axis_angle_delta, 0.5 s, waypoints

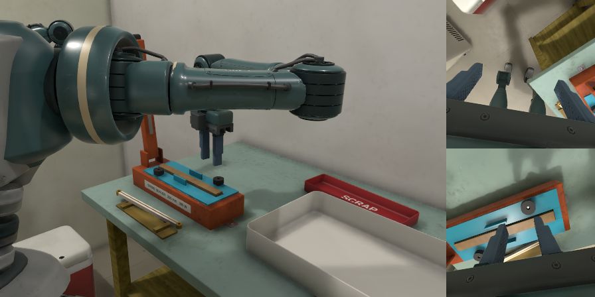R 323 -331 128, 0 0 -100, -73 -68 0, 41. L 473 87 192, 0 0 -100, 0 -100 0, 110. Base. Camera -517 -463 462, 93 11 -34, 12 -99 0

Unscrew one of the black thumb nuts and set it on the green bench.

right position: -0.5 -1.7 -0.7; rotation: 0.00 0.00 -1.00 7.8
left position: 0.0 0.0 0.0
base: 0.0 0.0 0.0
